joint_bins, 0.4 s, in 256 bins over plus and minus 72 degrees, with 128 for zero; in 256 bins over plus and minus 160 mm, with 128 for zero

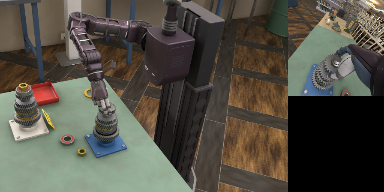R joints 101 22 -99 110 99 -40 21, 389 121 193, -23 13 -96, 35 94 4, 59, tips 13 5 105, 20 76 105, 6 77 105, -8 34 49, -18 33 44. Torso joints 588. Base. Camera 846 1045 992, -46 -68 -58, -86 50 10

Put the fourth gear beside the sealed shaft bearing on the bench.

136 129 136 124 142 118 123 140 128 128 128 128 128 128 128 128 128 128 128 127 128 128 127 130 128 128 128
